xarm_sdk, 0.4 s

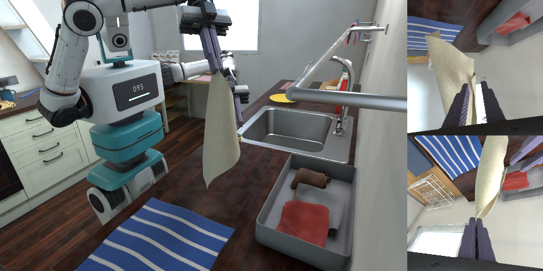R 523 -68 1339, 51 -48 -72, 58 81 -13, 2. L 523 22 1162, 53 -79 -31, 83 56 0, 26. Base. Camera 823 -566 1444, -52 73 -44, 83 55 -6
right.set_servo_cartesian([522.7, -68.1, 1338.5, -169.9, 43.4, 151.3])
right.set_gripper_position(13)
left.set_servo_cartesian([523.5, 22.1, 1161.6, -179.7, 71.9, 124.3])
left.set_gripper_position(170)
base.move(0.0, 0.0, 0.0)

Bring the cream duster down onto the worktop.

right.set_servo_cartesian([522.8, -68.2, 1338.5, -169.9, 43.4, 151.2])
right.set_gripper_position(0)
left.set_servo_cartesian([532.4, 4.1, 1155.0, -180.0, 71.9, 124.0])
base.move(-0.1, -0.1, 0.0)
